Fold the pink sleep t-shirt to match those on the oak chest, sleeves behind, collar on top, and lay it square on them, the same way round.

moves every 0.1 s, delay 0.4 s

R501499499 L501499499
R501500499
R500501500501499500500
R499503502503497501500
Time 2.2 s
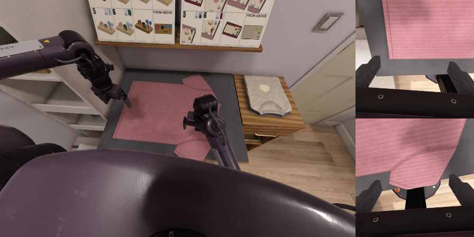C562 R521645305500600500598500480110e553623227 L424630334500600500598500480110e378538281 E511562

R499505503506496501500
R498507505508495502500e508500494
R497510506509493502500e510500493
R496512507510491502500e510500491
R495513507512489501500e511500488
R495515506514487501500e513499485
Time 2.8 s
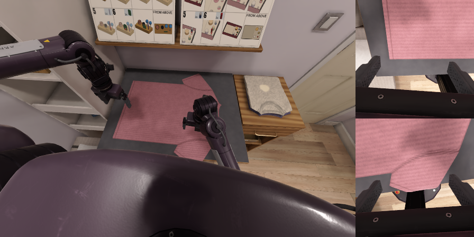C563 R521647307499600506599502484110e555623225 L424630334500600500598500480110e379538281 E511562

R495514505515486500500
R495513504517485499500
R496512504518484498500e516496480
R496510502519484497500e515495479
R496507499521483496500e517493478
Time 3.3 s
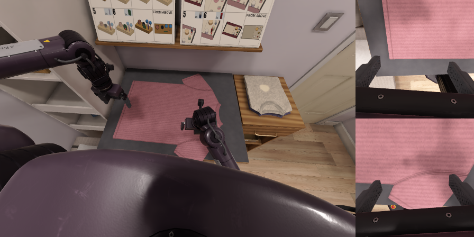C563 R518654311494597524600506503110e561623219 L424630334500600500598500480110e378538281 E511562

R498505495522483494500e519491477
R500505489521483491500e519489476
R502505484521483489500e519487476
R504503480522484487500e519486476
R505500476522485485500e519485477
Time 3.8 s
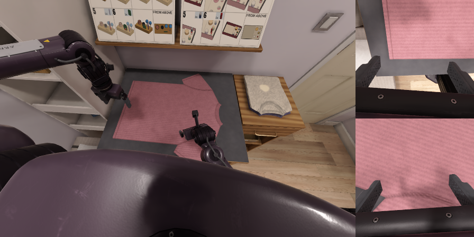C562 R515660313486582556593491537110e573619205 L424630334500600500598500480110e379538281 E511562

R506496473521486484500e518483479
R506492471521487484500e518482481
R507489469520488483500e517482483
R509489466519489481500e515482484
R509489463518490480500e514481485
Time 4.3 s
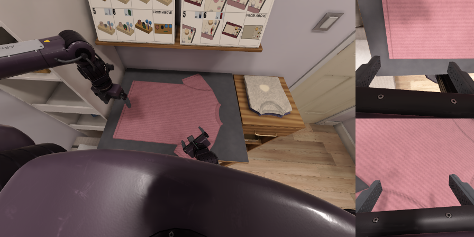C562 R516662303482559579571452552110e583610192 L424630334500600500598500480110e378538281 E511562

R509489462517492481500e513481487
R509487463516493482500e512482488
R508486466514493483500
R507486470512495484500
R506487474511496487500
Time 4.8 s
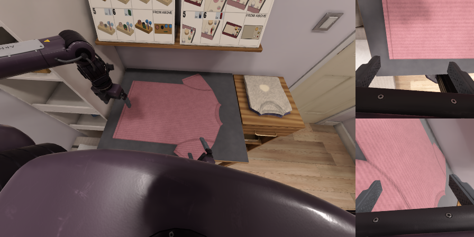C562 R520656285480535592536416540110e592599183 L423630334500600500598500480110e378538281 E511562

R504488478510496489500
R503490481508497491500
R503493486505498494500
R502496492503499497500
R501498497
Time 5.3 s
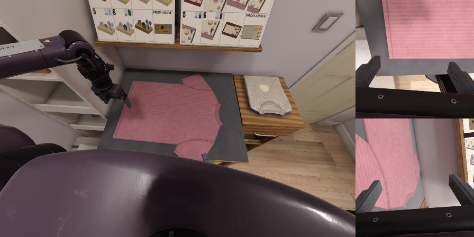C562 R524649268477519596505402520110e598592180 L423630334500600500598500480110e378538281 E511562

hold
R500500499500500500500
hold
hold
hold
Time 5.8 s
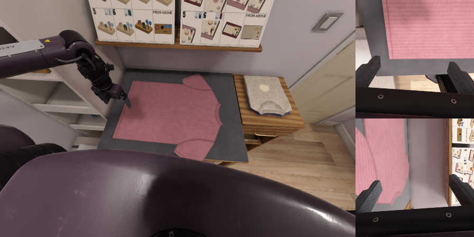C562 R525646263476514596497401514110e599590179 L423630334500600500598500480110e378538281 E511562

hold
R501499498
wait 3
L499500497500502500500
L498502496500505501494
L497503495500508501500
L496504494500511501488
L494506492499514501500
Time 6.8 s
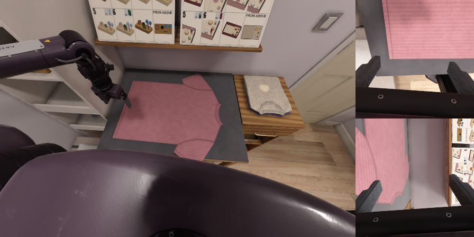C562 R525646263476514596497401514110e599590179 L423630334500600500598500479110e378539281 E511562

L493507491499516501495
L493507491499517501500
L493508491499517502493e496508495
L492508491499517502500
L492507491499518502495
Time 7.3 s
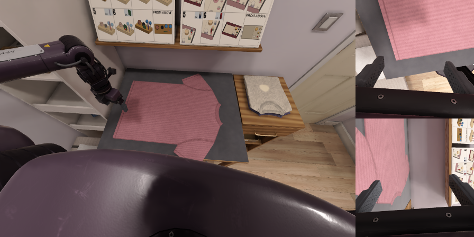C562 R525646263476514596497401514110e599590179 L420634331498600499590501457093e377540279 E511562

L493507491499518502500
L492508491499517502493
L492508491499517501500
L493507491499517501495
L493507491499517502500
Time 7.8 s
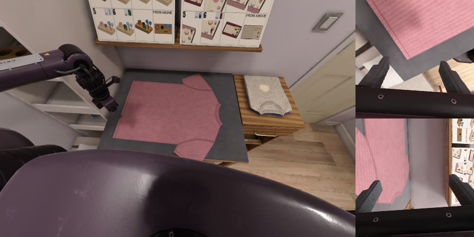C562 R525646263476514596497401514110e599590179 L416638327495600498573502432081e376543277 E511562

L493508491500518502493
L493508491499518501500
L492507491499517501494
L492507491499517502500
L492508491499517502495
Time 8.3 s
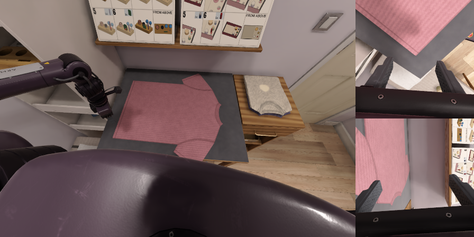C562 R525646263476514596497401514110e599590179 L411643323491600499543503410062e373546272 E511562

L493508492499517502500
L494507492500516501496
L494506493500514501500
L495504493499512501500
L497503495500509501500
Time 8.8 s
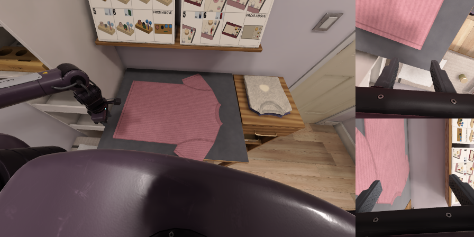C562 R525646263476514596497401514110e599590179 L407648318488599499511501401051e372548268 E511562

L498502496500506501500
hold
L500499499500501500497
L501499499500500500497
hold
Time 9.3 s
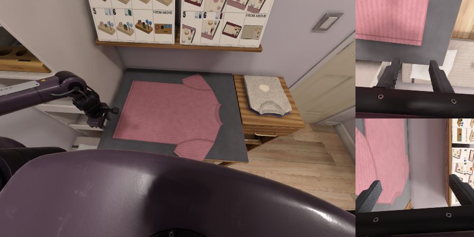C562 R525646263476514596497401514110e599590179 L404650316486599501490500400047e371550265 E511562

hold
hold
hold
hold
hold
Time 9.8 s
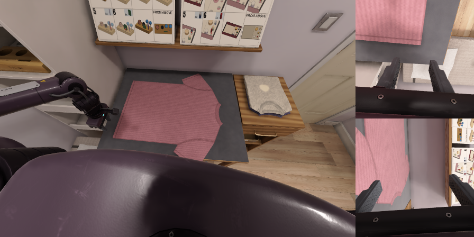C562 R525646263476514596497401514110e599590179 L404651316486599501490500401045e371550265 E511562

hold
L501498498
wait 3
R501502499 L501501499
R501507499e500507500 L501507499e500508499
R501515499e501516500 L501515499e499517498
R501521499e500522500 L500521499e500522498
R500525499e498524500 L500525499e500522501
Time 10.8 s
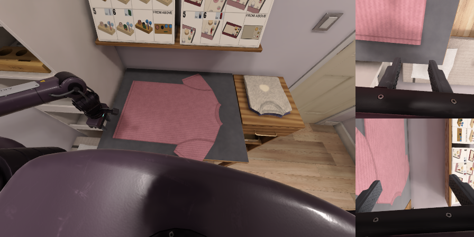C562 R525646263476514596497401514110e599590179 L404650315486599501490500401044e371550264 E511562

R500526499e498524500 L501525499e500521501
R501523499e499522500 L501522499e500521500
R501521498e500521500 L501520499e500521499
R501521498e500521500 L501520498e500521499
R501521499e500521500 L501520498e500521499
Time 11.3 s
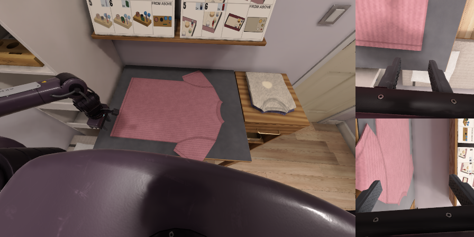C562 R525648263476514596497401514110e598591179 L404652315486599501490500401044e371550265 E511562

R501518499e501520500 L501517499e499521497
R500511499e503516501 L500511499e499519496
hold
R501500499
hold
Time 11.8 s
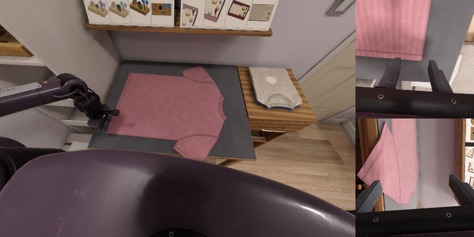C562 R525647263476514596497401514110e598590179 L404651315486599501490500401044e371550265 E511562

hold
L501500499
R500501499
R501505499501500500500 L501501500
R501510499 L501503500501500500503
R501515499502500501500 L500505500
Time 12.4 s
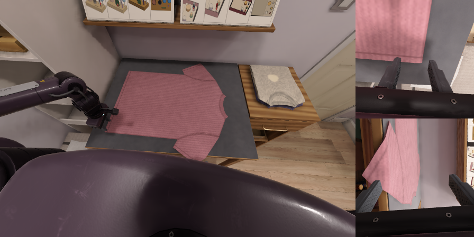C562 R525646263476514596497401514110e599590180 L404650315486599501490500401044e371550264 E511562

R501518499502500501497 L500506501
R501519499503500501500 L500506501
R501519500503500501495 L501507501
R501518500503500500500 L501507502500501500500
R501517501502500500497 L501507502
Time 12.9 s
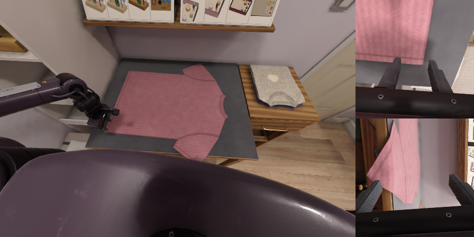C562 R525650263476512596497401512110e597592179 L404652316486599502490500401044e371550265 E511562

R499516506 L500508501
R498515510 L500508501500500500503
R497511514 L500507502
R496507517 L501507502e502503503
R496505517 L501506501
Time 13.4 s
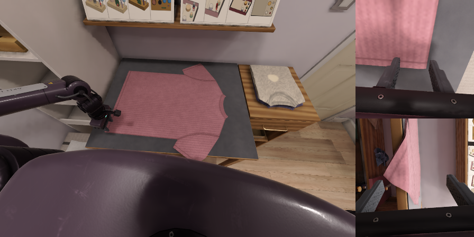C562 R525660264476507597498400507102e590598180 L404656317486599502489500401047e372549268 E511562

R497502515500500500497 L500506500
R498501511500500500497 L501504501
R499500508 L501502500
R499500503
hold
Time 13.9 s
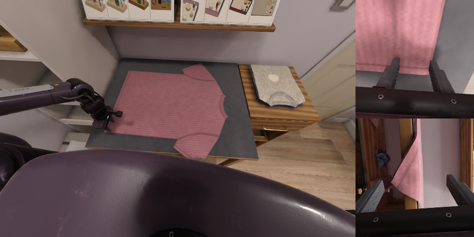C562 R523666273476507597498400507102e586604184 L404661319487599501489500401050e373550272 E511562

hold
hold
hold
R501499499500500500486
hold
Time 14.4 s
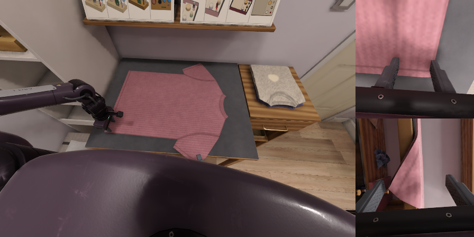C562 R522666276476507597498400507099e585605185 L404662319487599502489500401050e374550272 E511562

hold
hold
R501499499500500501485
hold
hold
hold
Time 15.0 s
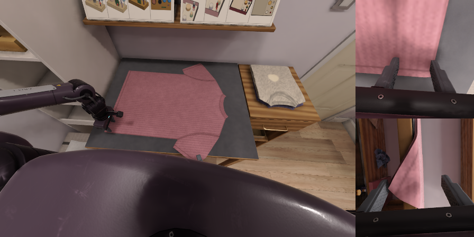C562 R522666276476507597498400507085e585605185 L404662319487599502489500401050e374550272 E511562

R500499499501500500485
hold
hold
hold
R501499500500500500485
hold
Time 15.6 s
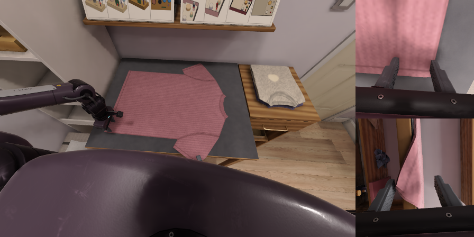C562 R522666276476506597499400506055e585605185 L404662319487599502489500401050e374550272 E511562

R501499499
hold
R500500499500500500488
R500499499
hold
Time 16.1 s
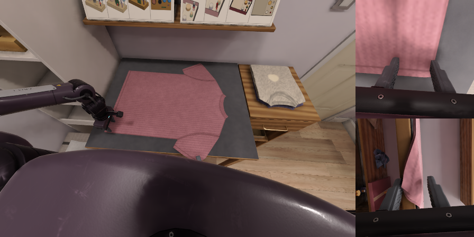C562 R522665276476506597499400506040e586605185 L404662319487599502489500401050e374550272 E511562

hold
R501500499500500500490
R501499499500500500490
R501499499500500500497
hold
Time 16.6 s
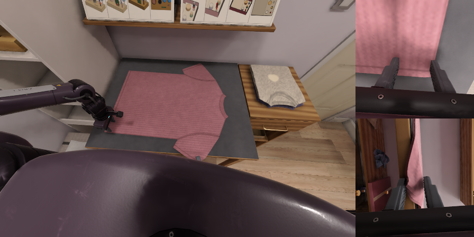C562 R522665276476507597498400506028e586605185 L404662319487599502489500401050e374550272 E511562

R501500499500500500493
R501499499500500500493
R500499499500500500495
R500499499
hold
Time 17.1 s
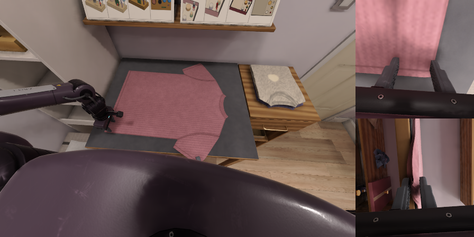C562 R522665276476507597498400507006e586605185 L404662319487599502489500401050e374550272 E511562

hold
hold
hold
hold
hold
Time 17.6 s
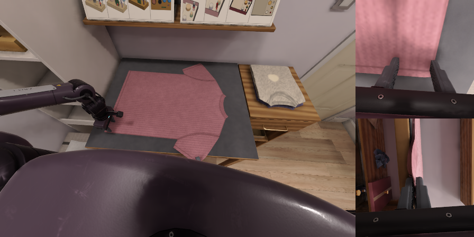C562 R522665276476507597498400507003e586604185 L404662319487599502489500401050e374550272 E511562

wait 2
L500500499
L500501499
L501502499
L501503499
L501503499
L500502499
L500502499
L501502499
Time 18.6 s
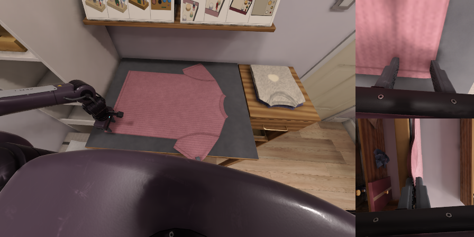C562 R522665276476507597498400507003e586604185 L404663319487599502489500401050e374550273 E511562

L501502499
L501503499
L501499499
hold
hold
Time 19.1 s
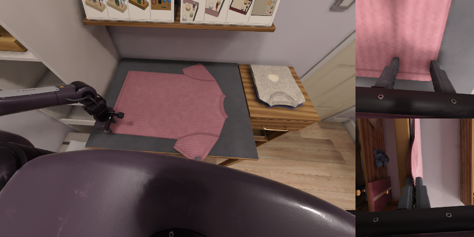C562 R522665276476507597498400507003e586604185 L404664319486599502489500401050e374550274 E511562

hold
hold
hold
hold
hold
L501501499
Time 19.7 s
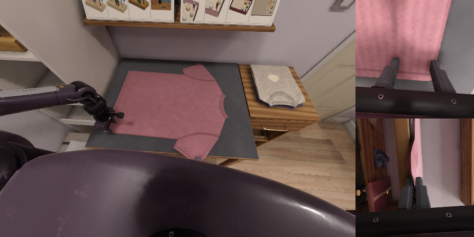C562 R522665276476507597498400507003e586604185 L404664319486599502489500401050e374550274 E511562

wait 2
L500501499
hold
L500501499500500500494
L501501500
L501501501500500500490
L501501502
L500501501500500501494
L500502501
L500501501500500500495
L500501502
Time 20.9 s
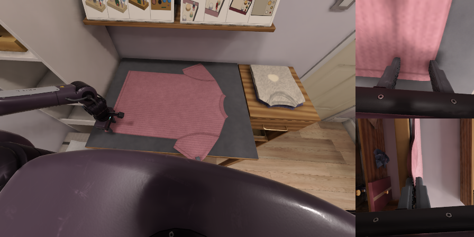C562 R522665277476507597498400507003e586605185 L404664320487599502489501401040e374550275 E511562

L500502501500500500494
L500502502
L500501501500500500495
L500501502
L500502501499500501495
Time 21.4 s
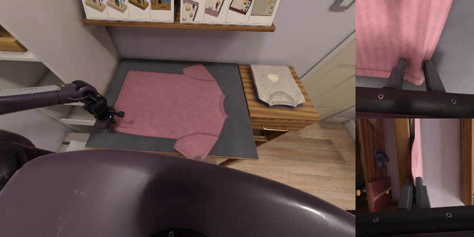C562 R522665277476507597498400507003e586605185 L404664321487599502489501401030e374550275 E511562

L500502502
L500501501500500500495
L500501502
L500501502500500500497
L500501503
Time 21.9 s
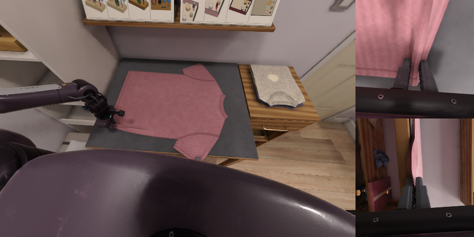C562 R522665277476507597498400507003e586605185 L404664322486599502489500401015e375550277 E511562

hold
L500501503
hold
hold
hold
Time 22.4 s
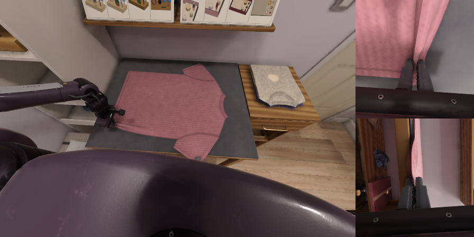C562 R522665277476507597498400507003e586605185 L404664323487599501489500401007e376550278 E511562

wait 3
R500496500498500500500 L500500501
R500492500496500500500 L500498501
R501489500494500501500 L500497501500499500500
R501486500492500502500 L501495500499499500495
R501483502489500501500 L501493500499500501500e500501500
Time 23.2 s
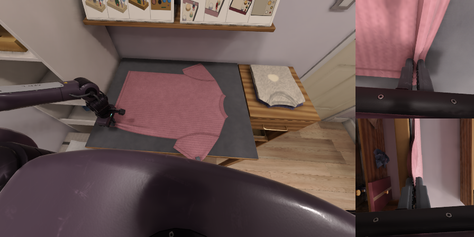C562 R522665277476507597498400507003e586605185 L404664324486599501489500401006e376550278 E511562

R501480504488500501500 L501492500498500501500e500503500
R501478506489500502500 L500492500e500499502
R502478508490500501500 L500492502498500500500e502498504
R502479510490500501500 L501491503498500500500
R502479512491500501500 L501492502498500500500
